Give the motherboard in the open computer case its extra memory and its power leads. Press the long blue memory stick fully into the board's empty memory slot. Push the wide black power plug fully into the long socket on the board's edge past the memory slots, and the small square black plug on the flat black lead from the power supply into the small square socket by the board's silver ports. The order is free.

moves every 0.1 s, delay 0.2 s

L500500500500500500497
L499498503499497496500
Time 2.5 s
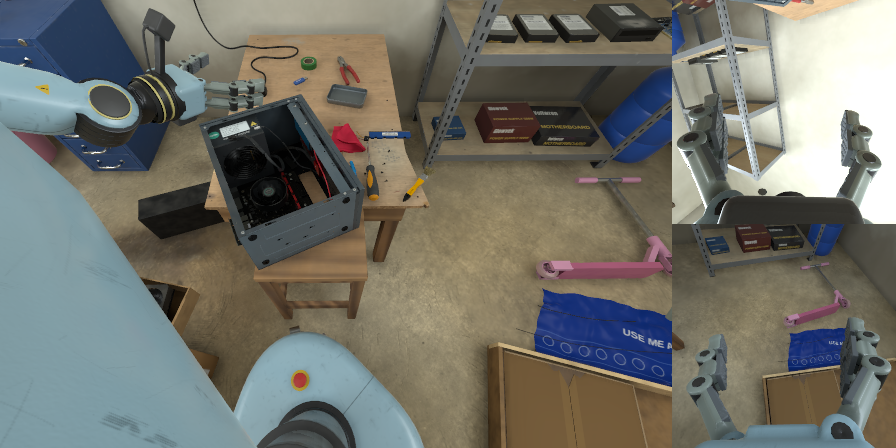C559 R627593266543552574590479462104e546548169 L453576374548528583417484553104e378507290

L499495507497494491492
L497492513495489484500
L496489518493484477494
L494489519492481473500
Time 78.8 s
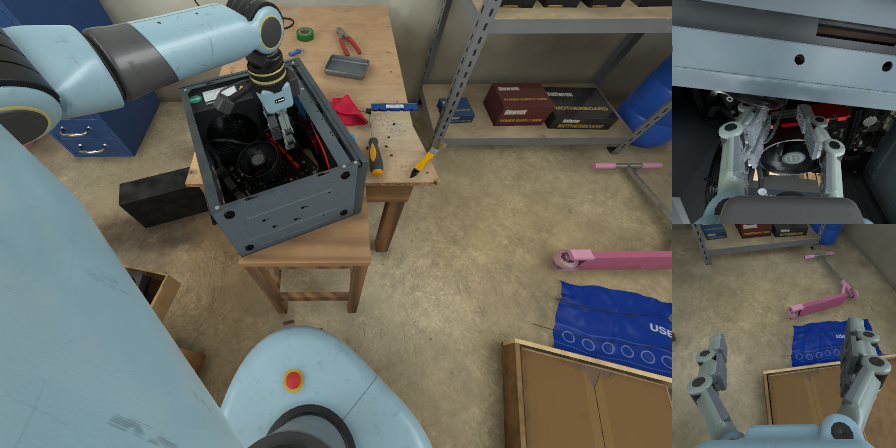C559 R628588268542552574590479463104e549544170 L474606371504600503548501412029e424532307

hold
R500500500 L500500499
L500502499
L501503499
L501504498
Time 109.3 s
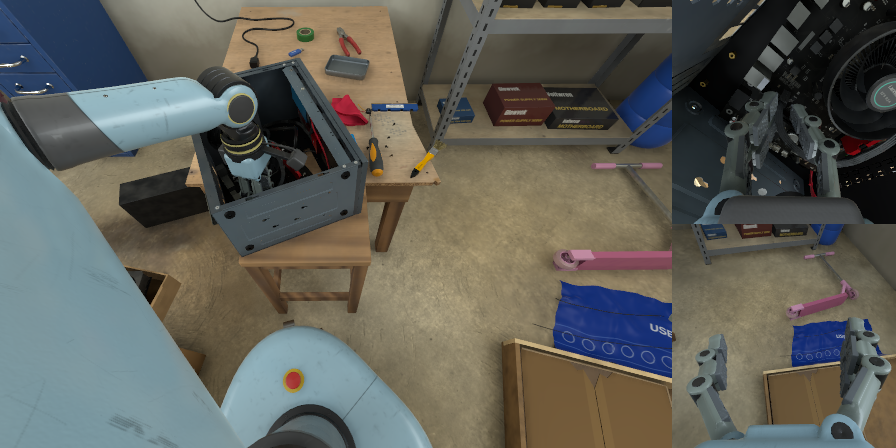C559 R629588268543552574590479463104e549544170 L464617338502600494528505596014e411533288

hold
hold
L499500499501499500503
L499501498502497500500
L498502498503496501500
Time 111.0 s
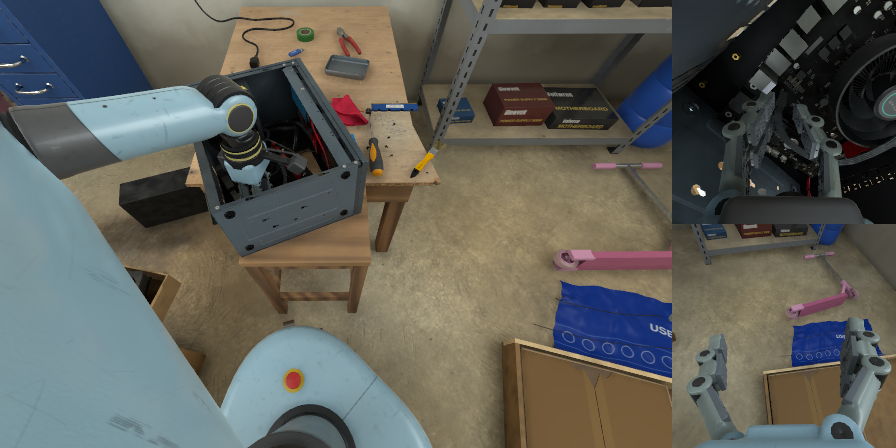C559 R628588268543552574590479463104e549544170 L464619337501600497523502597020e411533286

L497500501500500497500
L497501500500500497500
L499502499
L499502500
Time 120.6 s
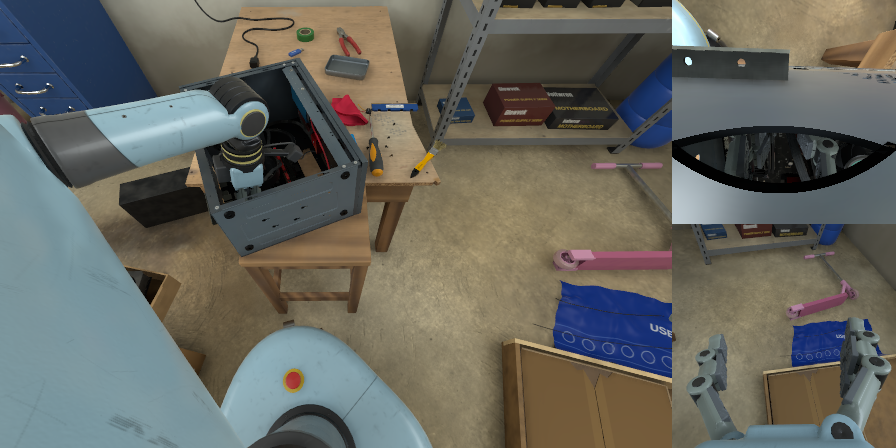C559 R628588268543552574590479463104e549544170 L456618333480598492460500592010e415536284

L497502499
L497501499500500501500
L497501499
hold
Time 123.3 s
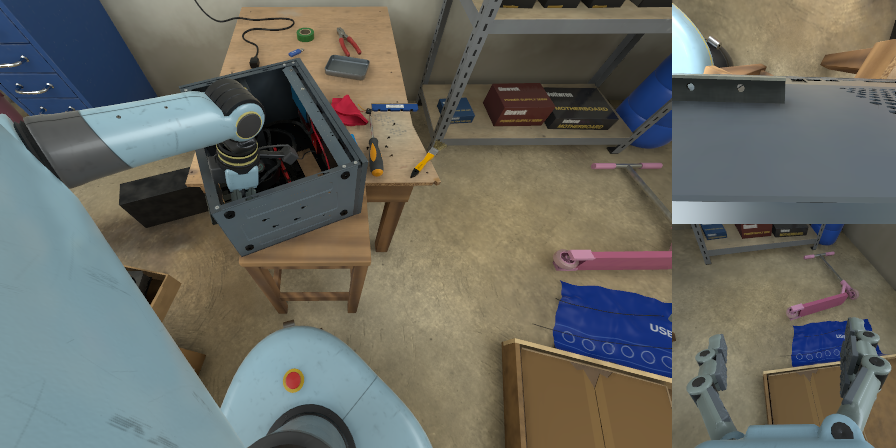C559 R629588268543552574590479463104e549544170 L453618332478597491460500592009e413535284

hold
hold
L499502500
L499503500
L499504500
L499504500
L499504500
L499504500500499500500
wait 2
L499504500500500500500
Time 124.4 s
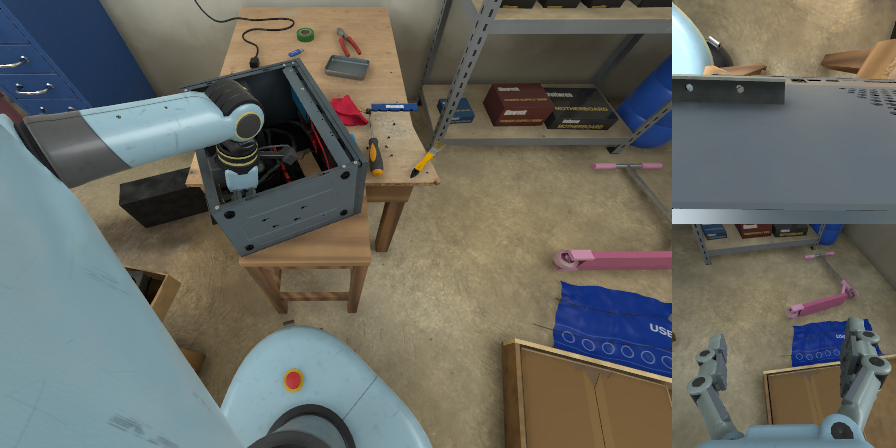C559 R628588268543552574590479463104e549544170 L453619332479597491460500591009e413535285

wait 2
L498505500499500500500
L498506500498500499500
L498506500498500499500
L498507500498499499500
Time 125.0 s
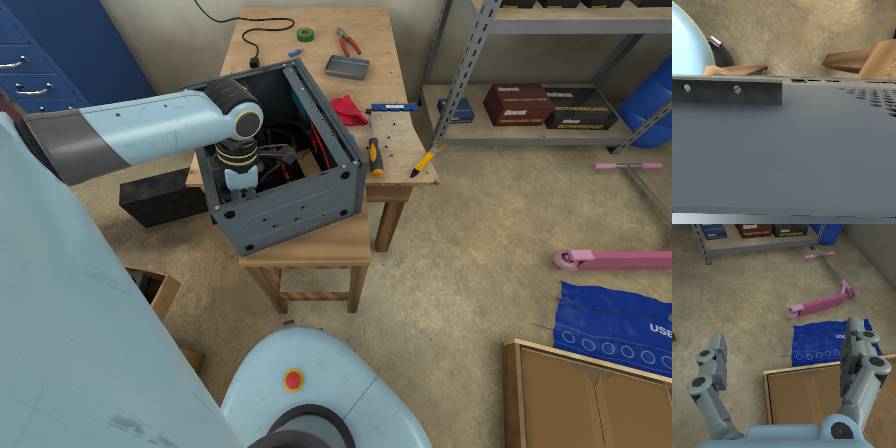C558 R629588268543552574590479463104e549544170 L453619332480597489460502592009e413535286

L498508500498499499500
L497508500497500500500
L497509500497500500500
L497509500498500500500
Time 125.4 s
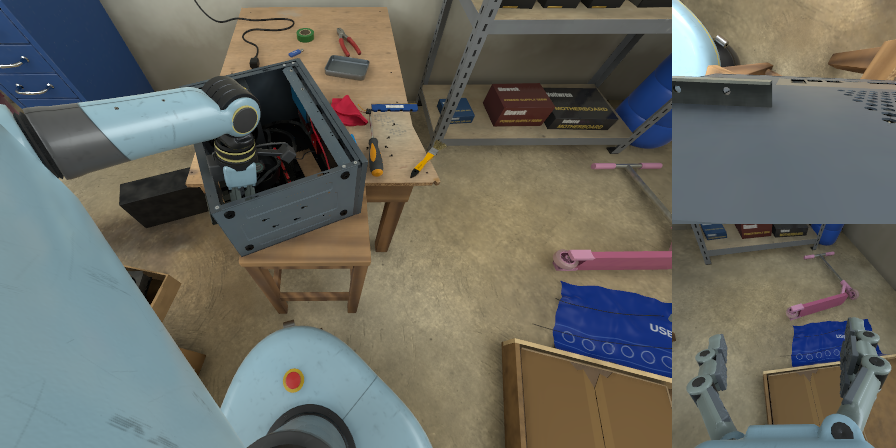C558 R628588268542552574590479463104e549544170 L453619333482597485460507591009e413534287

hold
L497509499500499500500
hold
hold
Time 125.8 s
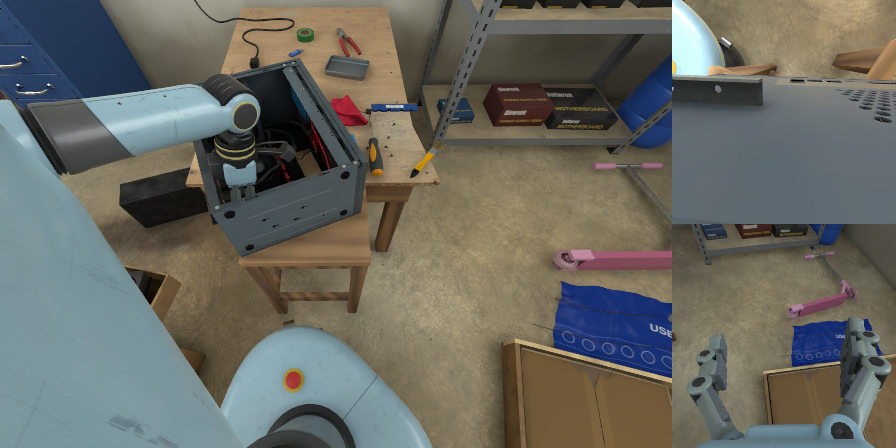C558 R628588268542552574590479463104e549544170 L453619333483597483460509591009e413534289

hold
L497510499
L497511499
L496512499
L496513499
L496513499
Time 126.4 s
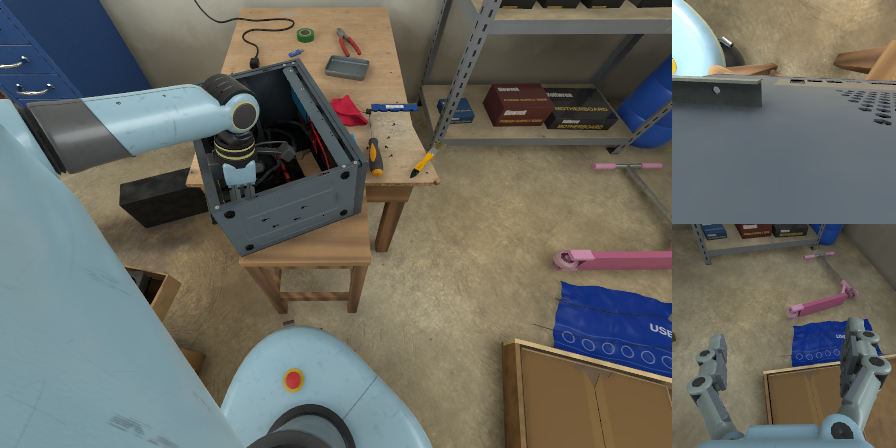C558 R628588268542552574590479463104e549544170 L453620333483597482460510591009e413534289

hold
L496511499
hold
hold
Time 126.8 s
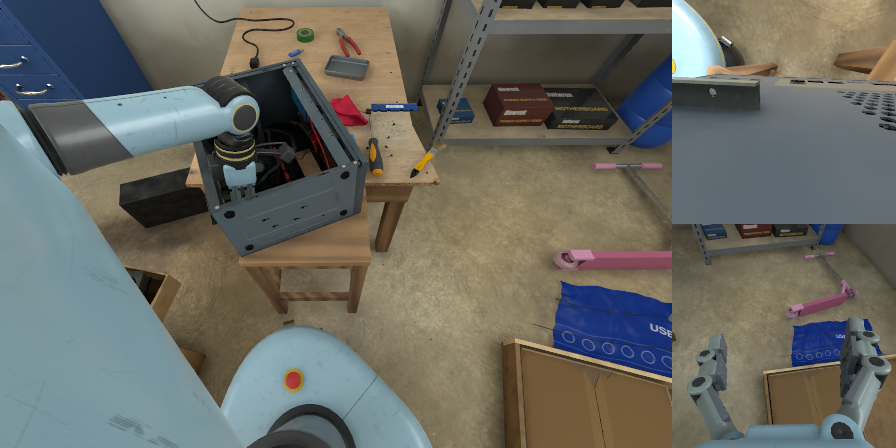C558 R628588268542552574590479463104e549544170 L453620333483597483460509591009e413534289

hold
hold
L496511499502501501500
L496511499503501502500
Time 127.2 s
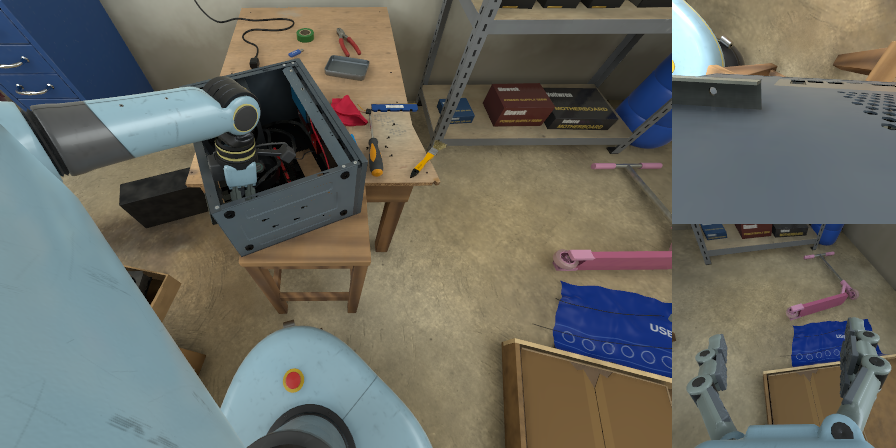C558 R628588268542552574590479463104e549544170 L453620333483597483459509591009e414534289

L496512498504500502500
L497512498504500501500
L497513498504501501500
L497513498503501501500
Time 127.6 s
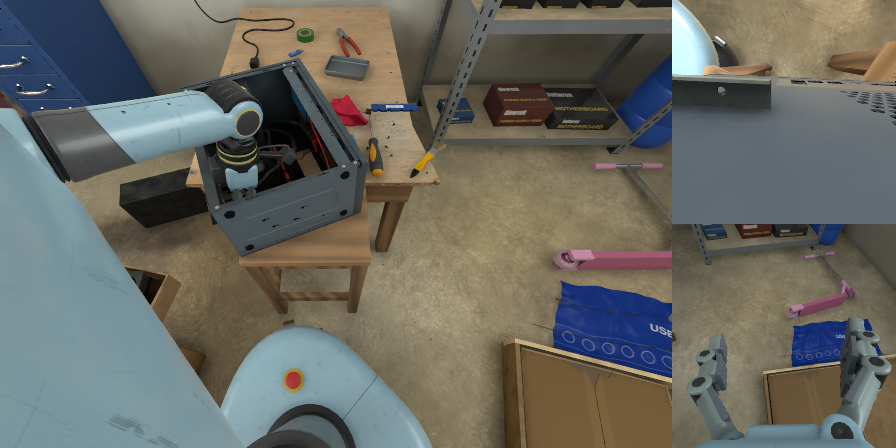C558 R628588268542552574590479463104e549544170 L453621333480597488459503591010e414535286

hold
L497513498500500500500
L497513498500500500500
hold
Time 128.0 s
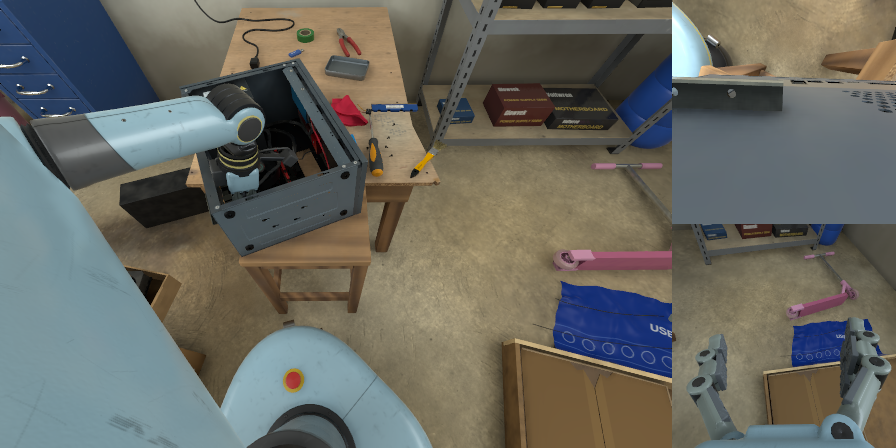C558 R628588268542552574590479463104e549544170 L453621333479597491459500591010e414535285

hold
L497513497
hold
L498514496
L498514495
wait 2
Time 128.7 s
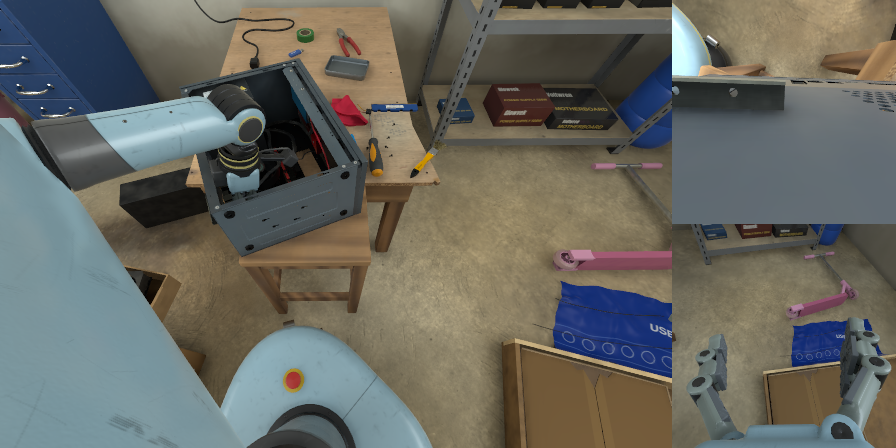C558 R628588268542552574590479463104e549544170 L453621333478597491459499591010e415536284

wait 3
L498510496
L499507497
L499504499
L499501500499501499507
L499500500
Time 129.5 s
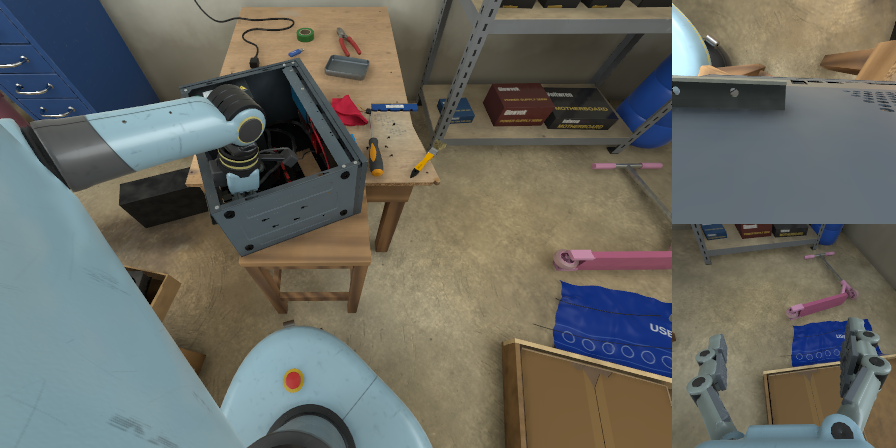C559 R628588268543552574590479463104e549544170 L453621333478597491459499591010e414535284

L499499500500501500510
L499499500501500500503
L500498499500500500497
L500497499
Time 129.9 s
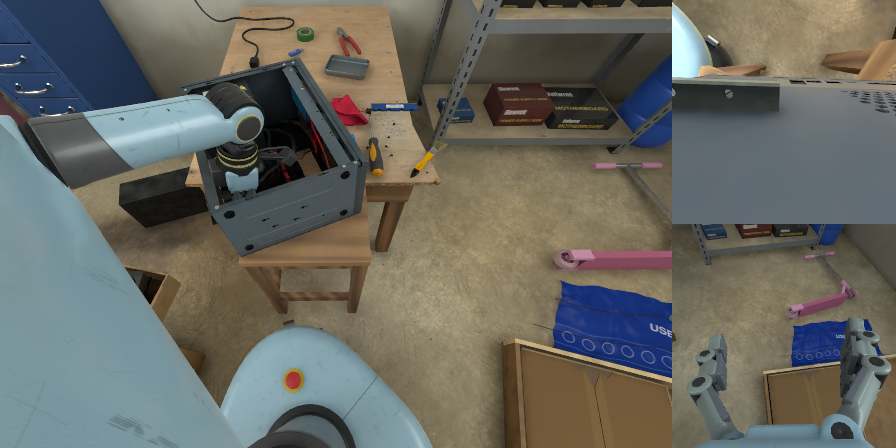C559 R628587268543552574590479463104e549544170 L453620333479597491460500591019e414535284

L501495499500500500503
L501492499499500501500
L500490499499500502500
L500493500499500502500
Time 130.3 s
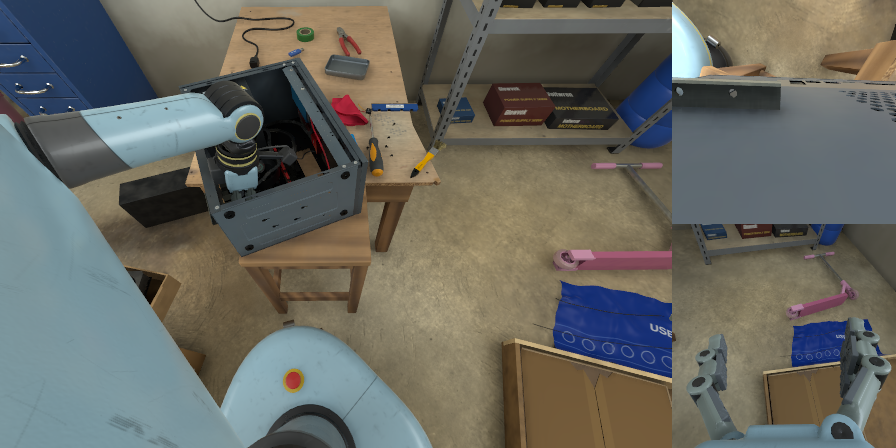C559 R629587268543552574590479463104e549544170 L453619332479597491459500591015e413535284

hold
hold
hold
hold
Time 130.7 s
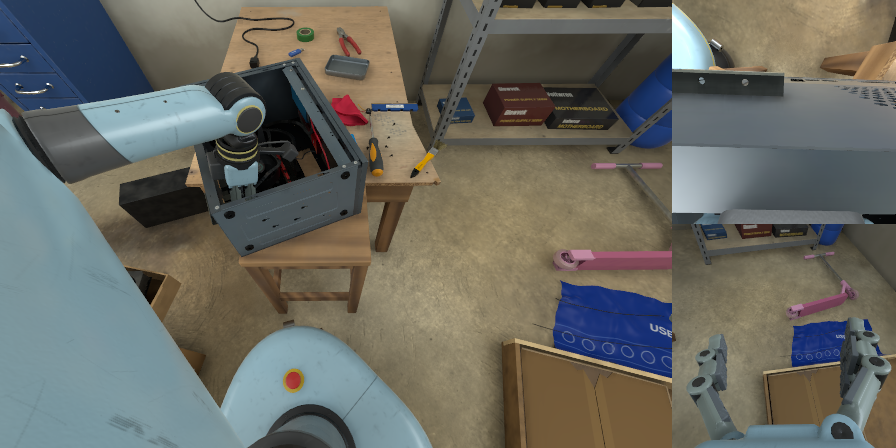C559 R629588268543552574590479463104e549544170 L453616332477597489459500591021e413535285

hold
L499502502500494500490
L498504504500490499500
L499503504500492499500
hold
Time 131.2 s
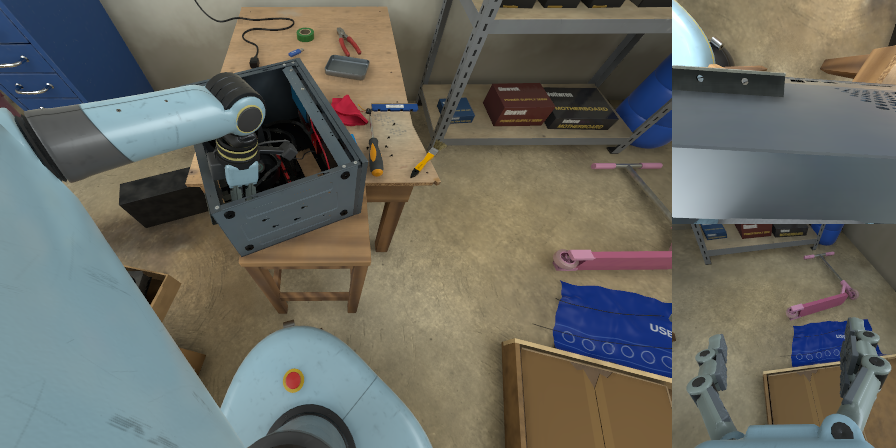C559 R629588268543552574590479463104e549544170 L453617333478597488453500588013e413534286

hold
L500500500
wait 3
L500501500
L500502500
L500503500
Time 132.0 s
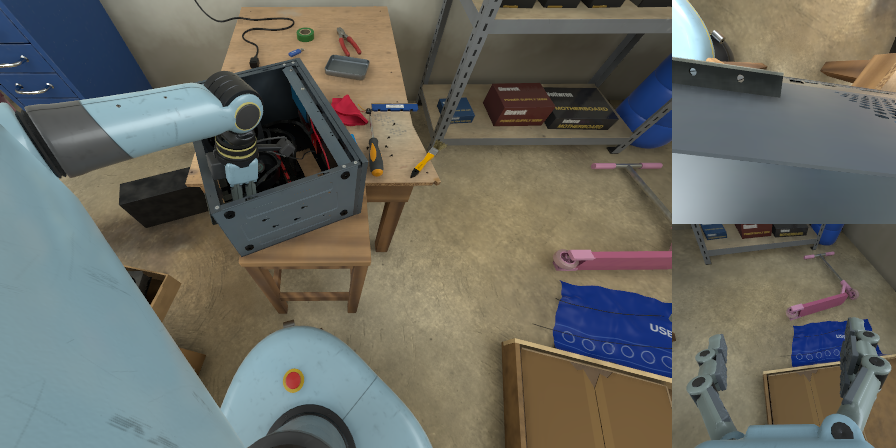C559 R629588268543552574590479463104e549544170 L453617333479597487450500587011e413534287

L500504500
L500504500
L500500500
hold
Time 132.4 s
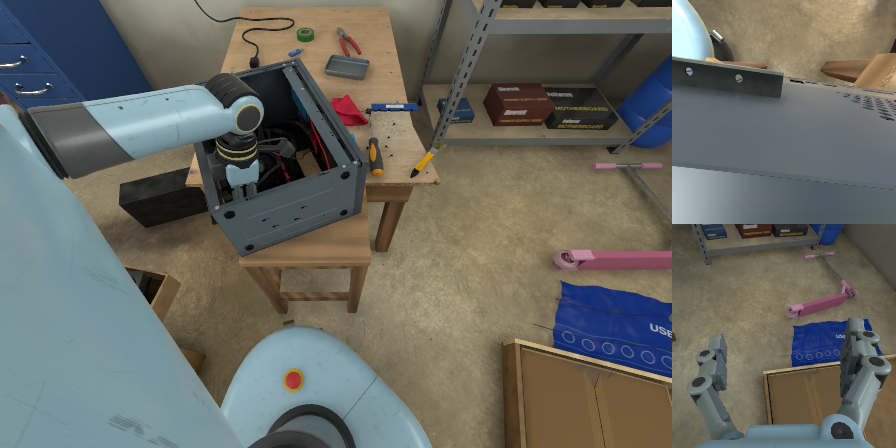C559 R629588268543552574590479463104e549544170 L453618333479597487450501587011e414535287

hold
hold
hold
hold
L499501500501500500500
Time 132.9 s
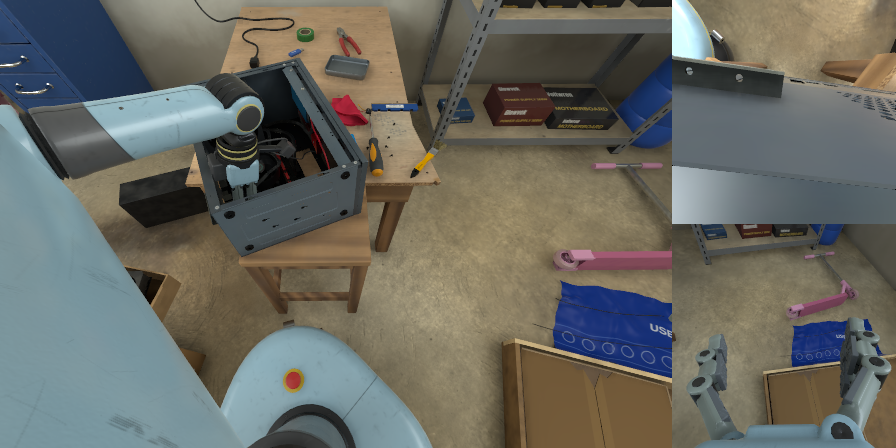C559 R628588268543552574590479463104e549544170 L453618333479597487450501587011e414535287

L498503500501500501500
L498504499
L497506500
L497506500
L496507501
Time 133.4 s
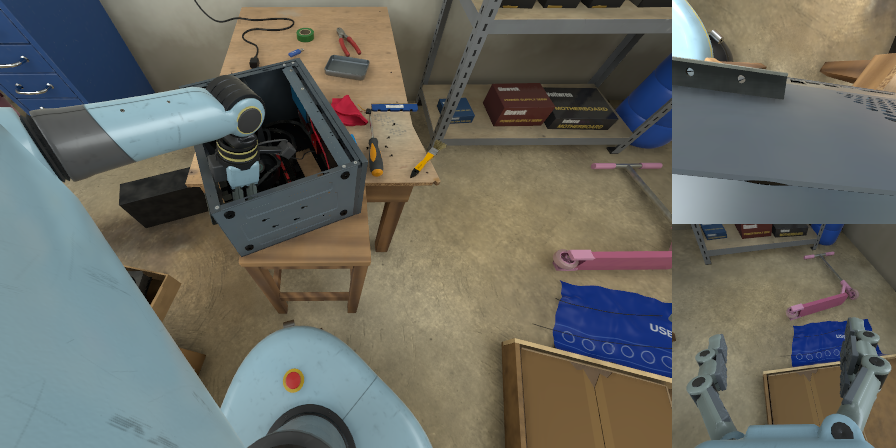C559 R629588268543552574590479463104e549544170 L453619333478597488450500587010e414535286

L496508501
L496508500
L496507501501500500497
hold
